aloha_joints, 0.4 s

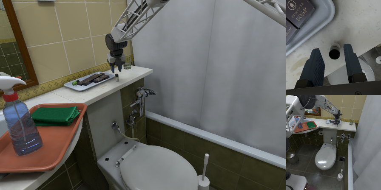R joints -72 36 16 68 -5 41 11, 371 1068 921, 15 30 -94, 90 -44 0, 34. Camera -345 309 1240, 71 55 -44, 60 -80 -4
[-1.262, 0.626, 0.285, 1.180, -0.079, 0.710, 0.199, 0.36]

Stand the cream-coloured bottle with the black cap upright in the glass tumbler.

[-1.261, 0.640, 0.292, 1.175, -0.082, 0.688, 0.201, 0.36]
